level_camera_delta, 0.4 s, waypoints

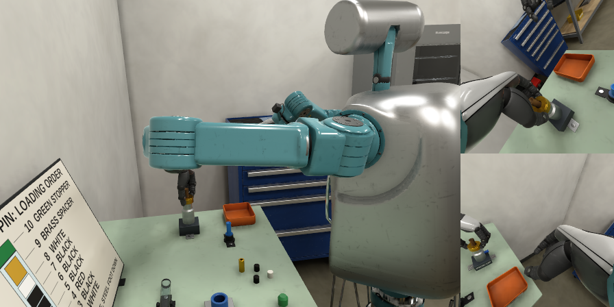R 48 299 1054, -42 84 -34, -63 0 78, 20, tips 15 22 124, 15 71 125, 6 43 74. L -146 387 923, 0 100 -2, -21 -2 -98, 30, tips 14 -24 124, 22 -70 125, 4 -69 125. Base. Camera 493, -1 27 96, 100 4 0

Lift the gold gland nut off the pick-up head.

R500500500500500500501t500500500i500500500m500500499 L502500500501435499485t505481495i499511497m500505498 B500500500
